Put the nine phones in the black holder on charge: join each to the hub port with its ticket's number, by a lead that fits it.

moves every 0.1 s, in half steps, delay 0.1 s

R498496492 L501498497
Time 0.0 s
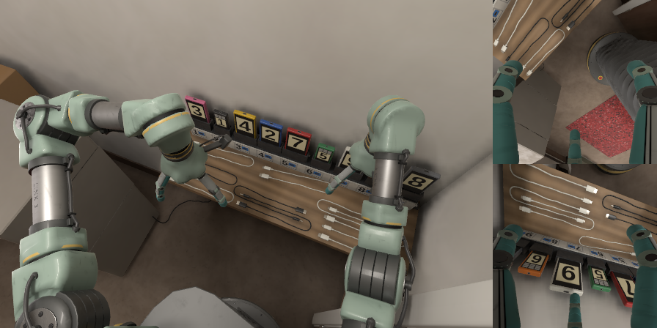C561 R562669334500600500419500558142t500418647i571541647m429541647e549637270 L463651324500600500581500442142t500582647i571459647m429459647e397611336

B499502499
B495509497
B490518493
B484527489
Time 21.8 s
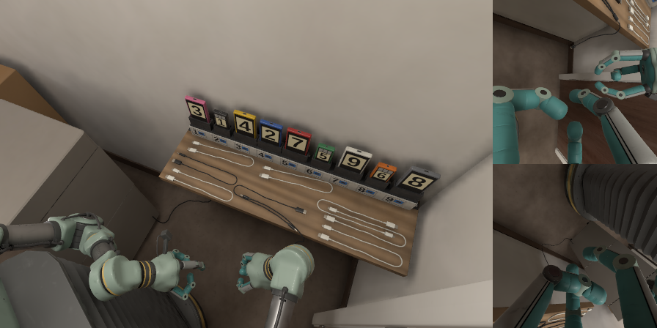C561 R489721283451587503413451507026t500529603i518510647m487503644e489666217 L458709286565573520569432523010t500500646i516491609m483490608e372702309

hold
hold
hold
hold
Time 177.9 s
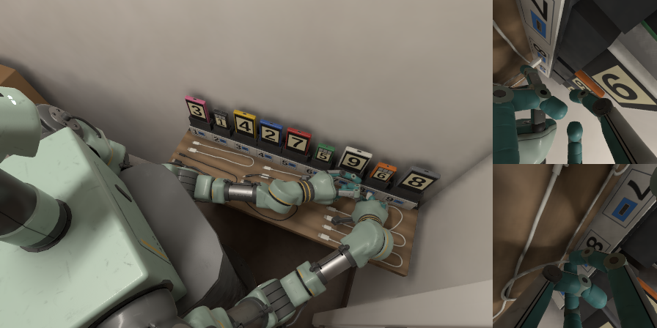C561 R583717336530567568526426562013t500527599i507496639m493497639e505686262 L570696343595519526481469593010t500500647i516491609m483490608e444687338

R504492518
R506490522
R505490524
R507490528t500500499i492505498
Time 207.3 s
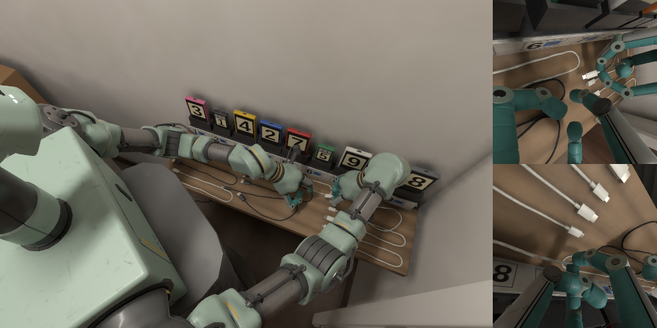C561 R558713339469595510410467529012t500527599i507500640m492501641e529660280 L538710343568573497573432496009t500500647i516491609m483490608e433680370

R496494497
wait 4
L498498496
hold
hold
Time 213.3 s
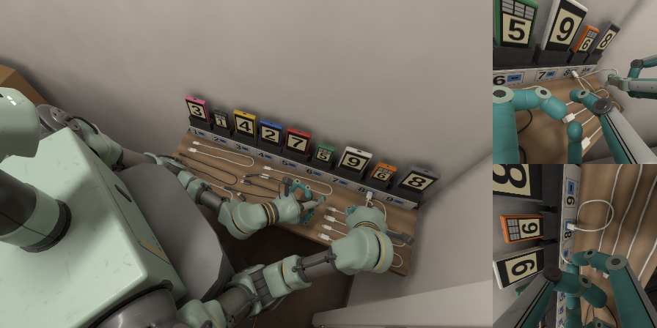C561 R572694320531574560437563455012t500528599i507501640m492501640e495687271 L543696331591524535538417459009t500500647i516491609m483490608e432690348

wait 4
L496498502
hold
hold
L498498501
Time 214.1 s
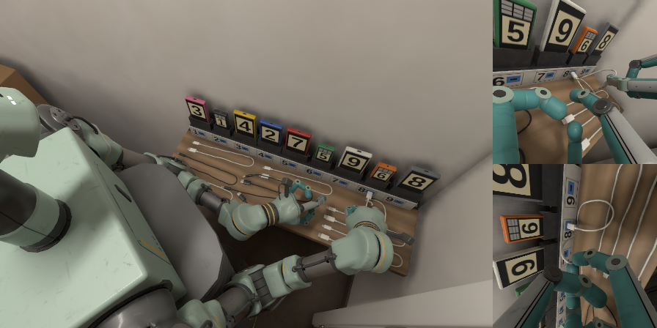C561 R572694320532574560437563455012t500528599i507501640m492501640e495687271 L543696331591523535537417459009t500500647i516491609m483490608e431690349

hold
hold
B503497502
B512488508
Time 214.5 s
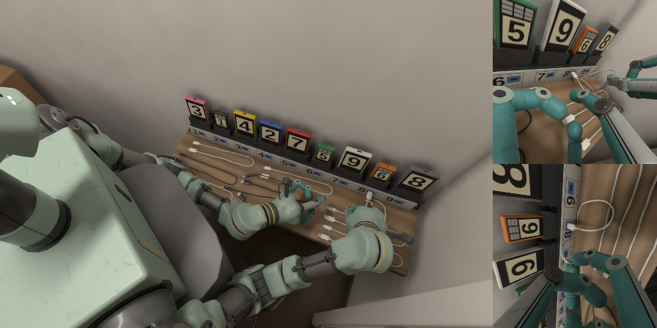C561 R572693321532574560437563455012t500528599i507501640m492501640e496687271 L543696331591523535537417459009t500500647i516491609m483490608e432690349

R502498499 B523477516
B532469521
B536465523
B533467522
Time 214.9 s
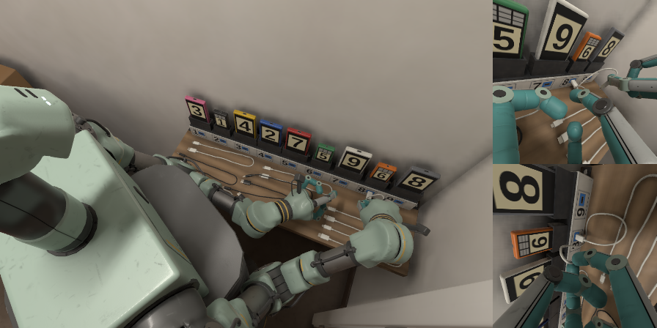C561 R586694327528574561440563451012t500528599i507501640m492501640e513687273 L557696335589524540540417461009t500500647i516491609m483490608e445690347

B525475517
B513488509
hold
hold
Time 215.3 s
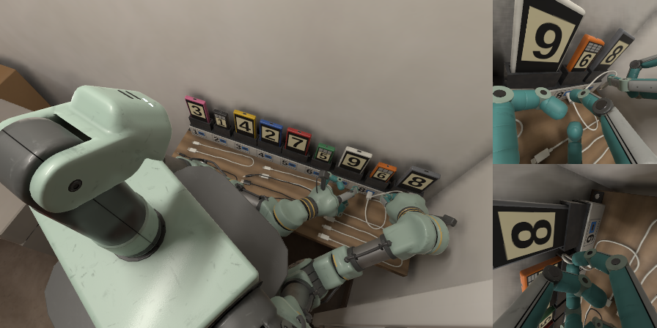C561 R595694330526574562441563449012t500527599i507501640m492501640e522688275 L566697338587524543541417462009t500500647i516491609m483490608e451690346

hold
hold
hold
hold
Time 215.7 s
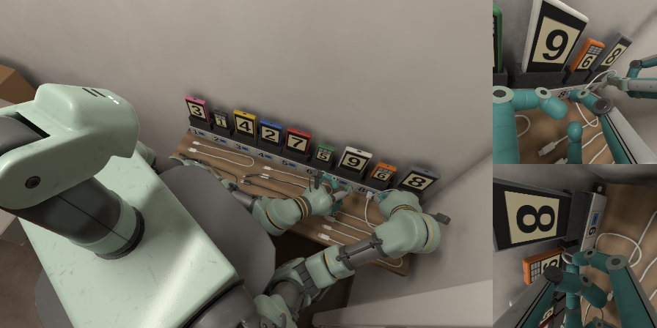C561 R593694331526574562441563449012t500528599i507501640m492501640e522687274 L564696338587523543541417462009t500500647i516491609m483490608e451690346

hold
hold
hold
hold
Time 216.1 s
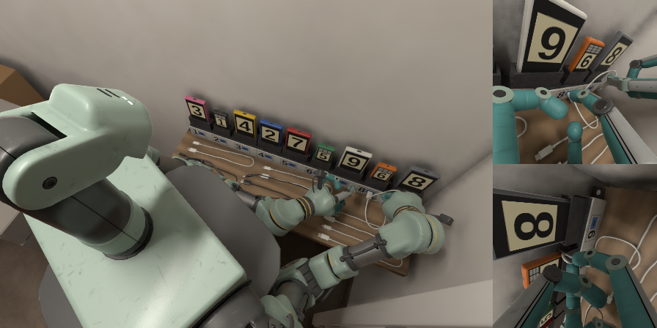C561 R594694330526574562441563450012t500528599i507501640m492501640e522687274 L564696338587523543541417462009t500500647i516491609m483490608e452690346

hold
L500498500
hold
R497498499
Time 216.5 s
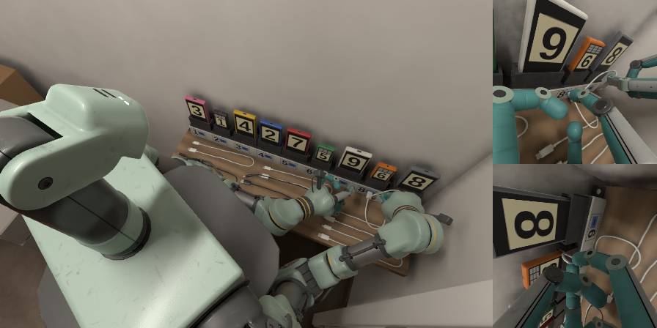C561 R594694330526574562441563449012t500528599i507501640m492501640e522687274 L565696338587524543541417462009t500500647i516491609m483490608e452690346

R495500498
R494502496
L497498499
hold
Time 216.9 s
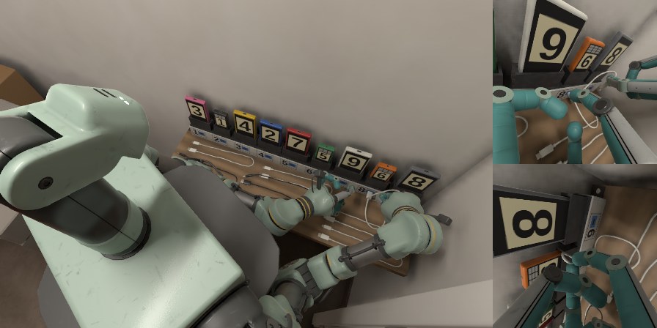C561 R593694330526574562441563449012t500528599i507501640m492501640e522688274 L564696338587523543541417462009t500500647i516491609m483490608e451690346

hold
R501488502499498498500 L508492498504500498500
R506476504497494495500e528496489 L522486496506498495500
R513456509495486489500e552488484 L546474493511498490500
R521436512492480484500e566480490 L567464492516496488500
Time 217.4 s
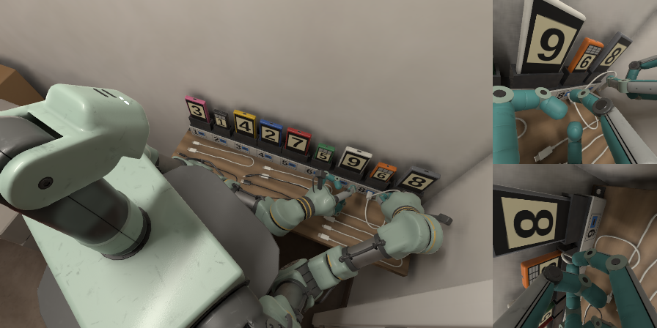C561 R594693331526574562443564448012t500527599i507501640m492501640e525687273 L566695338587521544540417461009t500500647i516491609m483490608e454689345

R529418515491474478500e576466506 L582456490522496485500
R535406517490470474500e589458501 L583456489522496485500
R536400520490470474500e600450496 L569462491518496487500
R537398522491472476500e598442501 L550470494513498489500
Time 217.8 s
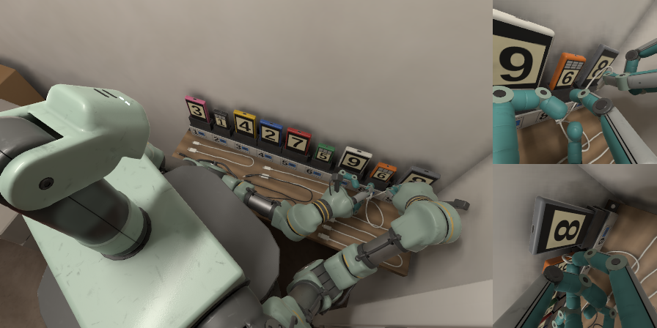C561 R599680333526574562459567438012t500528599i507501640m492501640e538681272 L579689337588510547534419453009t500500647i516491609m483490608e467685341

R537406526492476479500e585438515 L527482496508498494500
R536416529495482485500e569438524
R529434528496488491500e551446527 L502494499
R524452522
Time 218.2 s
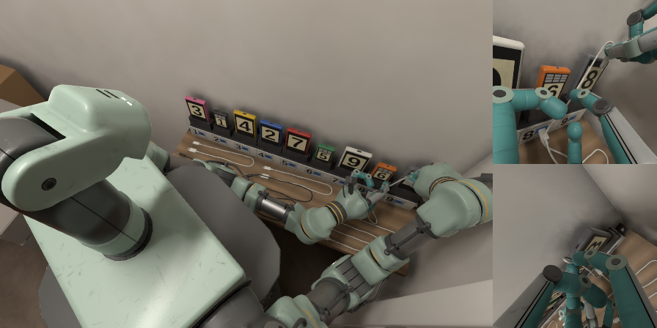C561 R606666338526574562475567430012t500528599i507501640m492501640e550672275 L585686336587504549532420449009t500500647i516491609m483490608e470683340

R513472514
R505484506
R501492502502500499500
L497498499
